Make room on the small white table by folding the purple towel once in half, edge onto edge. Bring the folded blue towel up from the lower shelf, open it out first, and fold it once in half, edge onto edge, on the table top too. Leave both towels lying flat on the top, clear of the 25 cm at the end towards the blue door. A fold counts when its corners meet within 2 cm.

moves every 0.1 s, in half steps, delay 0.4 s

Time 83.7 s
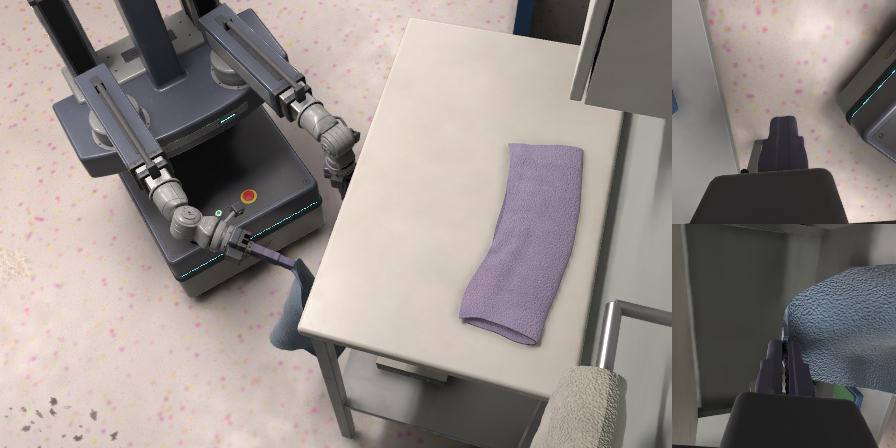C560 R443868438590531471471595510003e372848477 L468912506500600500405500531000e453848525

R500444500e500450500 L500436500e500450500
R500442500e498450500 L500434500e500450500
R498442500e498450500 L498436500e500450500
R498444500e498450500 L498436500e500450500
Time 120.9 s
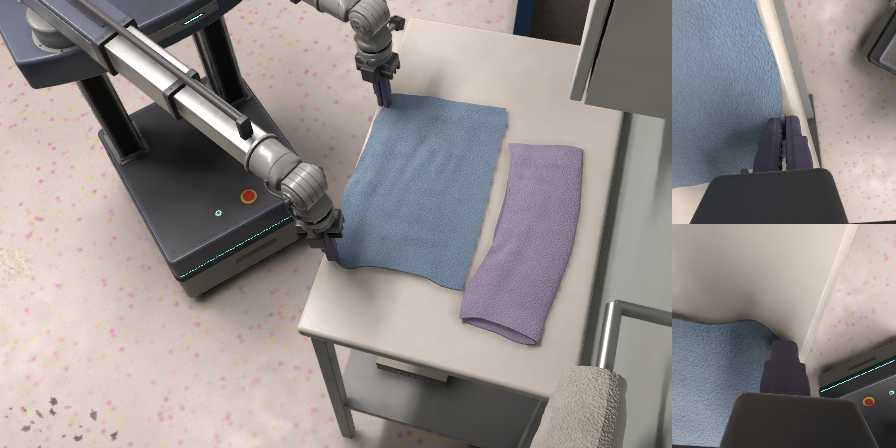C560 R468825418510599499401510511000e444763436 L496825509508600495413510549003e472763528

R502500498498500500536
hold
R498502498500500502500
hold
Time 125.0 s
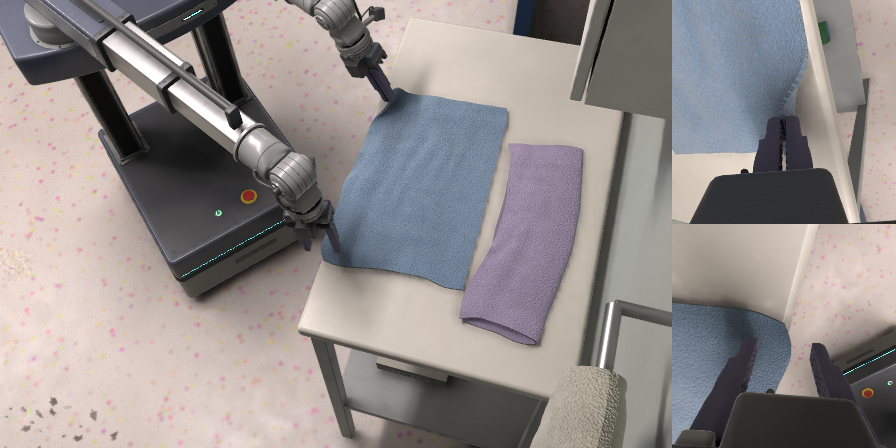C560 R464822422509600499402509516046e440760440 L499817506538591487421540546003e457760532

R498508500 L500508500
R498510500 L500510500
R500510500 L498508500
R500508500 L498508500
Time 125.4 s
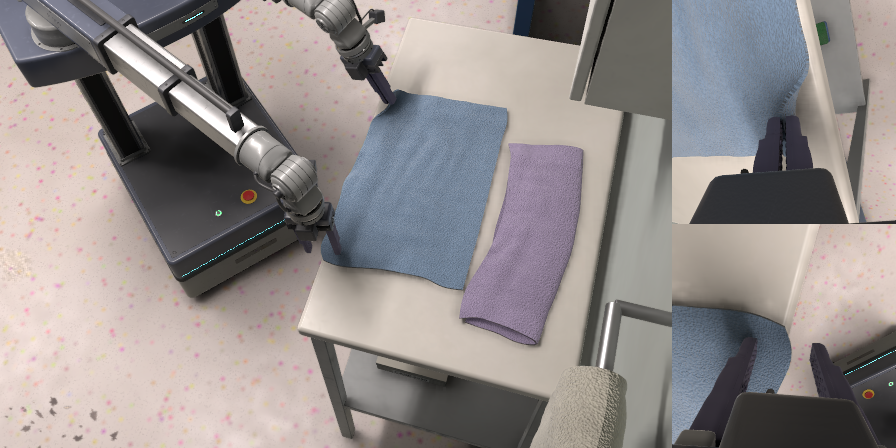C560 R464824422509600499402509516046e440762440 L499819506538591487421540546003e457762532

R500496500e500496500 L500496500e500496500
L502494498
hold
hold
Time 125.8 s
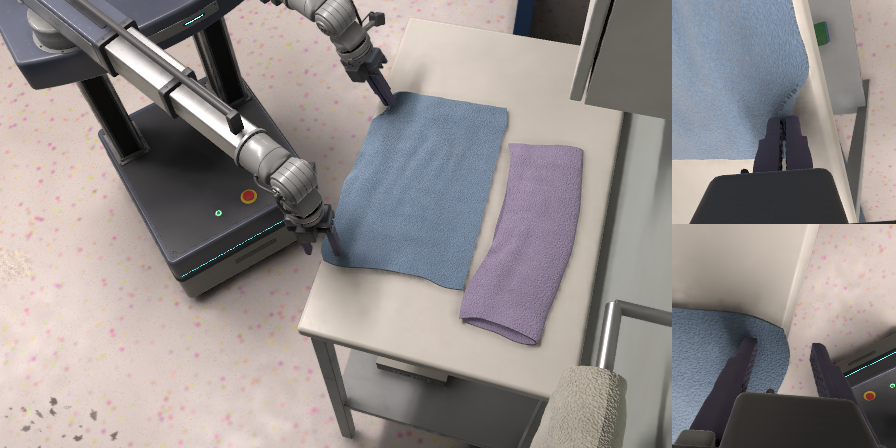C560 R464826422510599498402510516046e439764440 L499821506539591487421540546003e457764532

hold
R498498500500500502460
R498498500500500502460
R500498500500500500460
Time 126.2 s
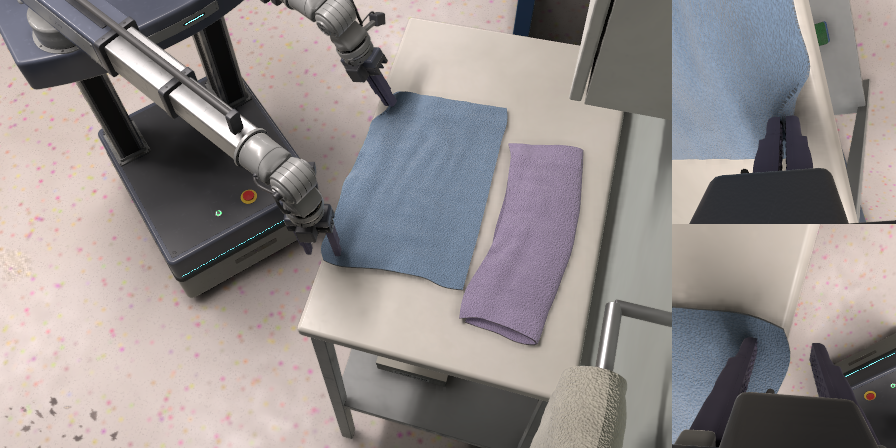C560 R464826422510600499402510516046e439763440 L499820506538591487421540546003e457763532

R500498500500500500460
R498498500500500502466
R496500501500500502500
R500500498
hold
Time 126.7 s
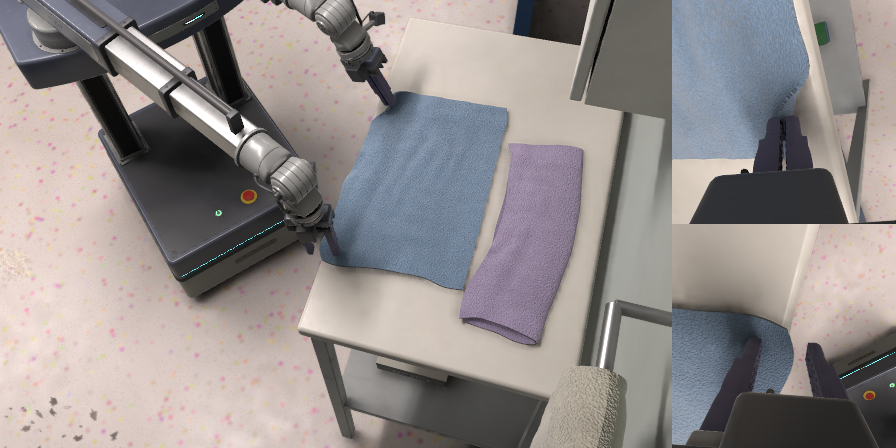C560 R464825422510600499402510516034e439763440 L499820506538591487421540546003e457763532

hold
hold
R499496496 L502494498
R499482496e504482499 L502482498e500482500
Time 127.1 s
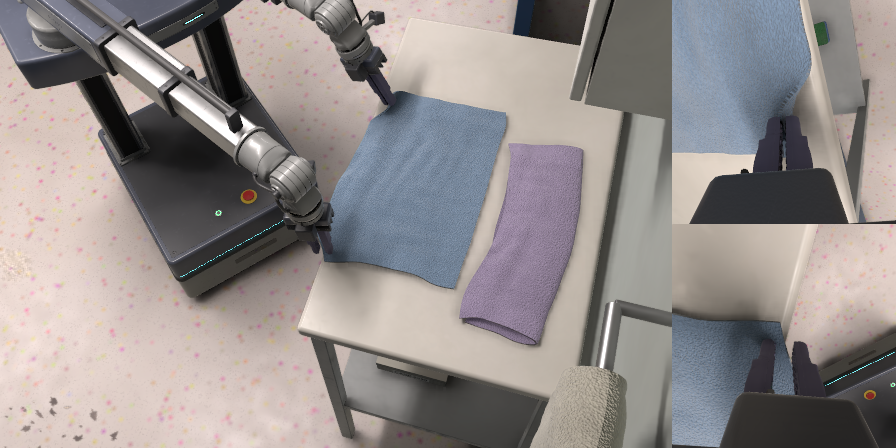C560 R464825422510599499402510516014e439763440 L499820506538591487421540546003e457763532

R499466496e504466499 L500464498e500466500
R499454496e504456499 L500454500e500456500
R498456498e502458500 L498456500e500458500
R498470498e502472500 L500470502e500472500
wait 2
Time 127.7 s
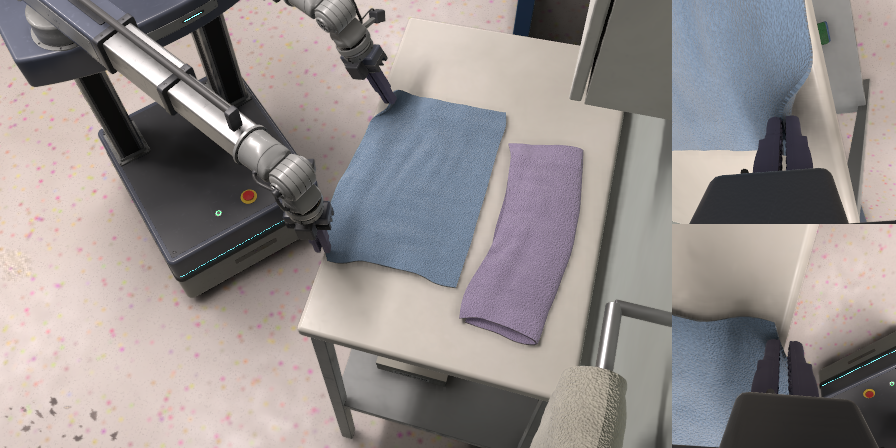C560 R464821422510600499402510516004e439758440 L499816506538591487421540546003e457758532

hold
hold
hold
R500496498499500494500 L500494498499498496500
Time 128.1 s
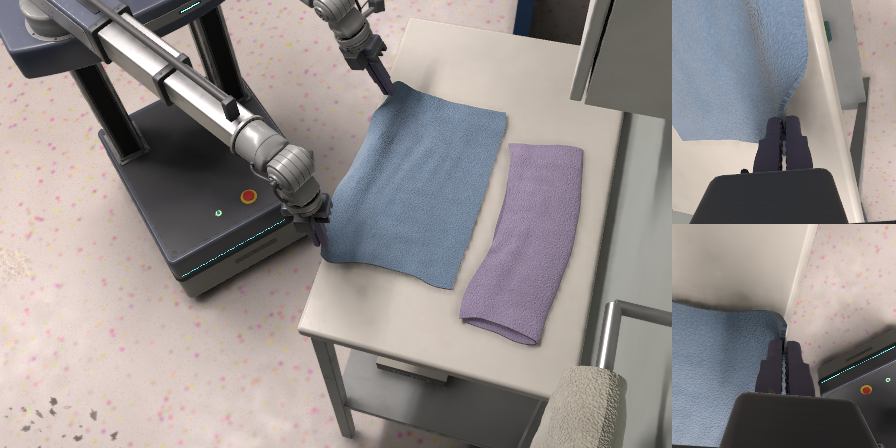C560 R463817422509600499402509516003e440754440 L499812506538591487421540546003e457754532

R501496496496502488500 L503490493500494490500
R500490490493502479500 L506482485499490482500
R502484486490504471500 L509474478500486476500
R501478482488504463500 L509468476500484472500
R503472481488504461500 L507462477500484470500
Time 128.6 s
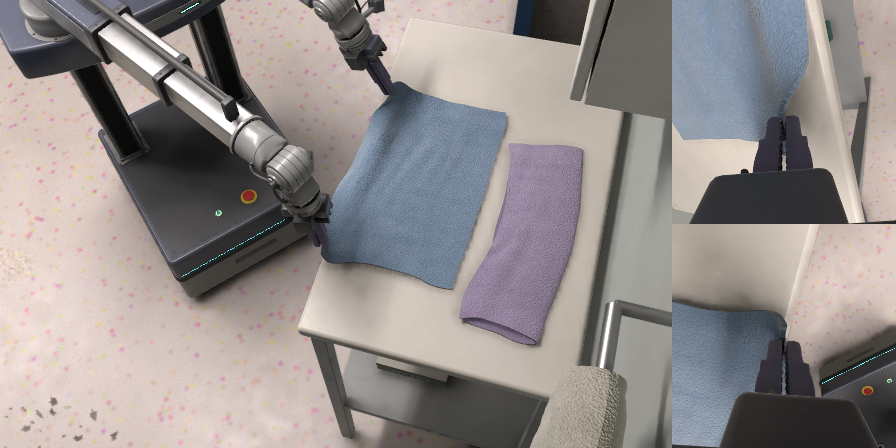C560 R464817421512599498402513516003e438754440 L499811505541590488421542545003e456754531

R505466481488504461500 L505458479497484468500
R506460483488504461500 L503454481495484468500
R506454483490504459500 L502452484495484468500
R503448481490504459500 L500448486495484468500
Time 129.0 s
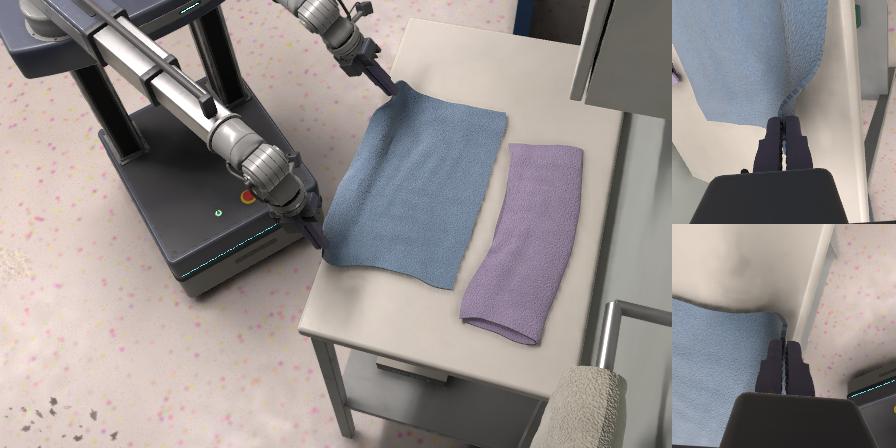C560 R464814419530595492406531517003e430754442 L501807502554584492424553539003e452754527

R503444481490504459500 L498446488495486466500
R503440481488504459500 L497442490495486466500
R506434483490502459500 L497440492495486466500
R505430481490502459500 L495438493493488467500
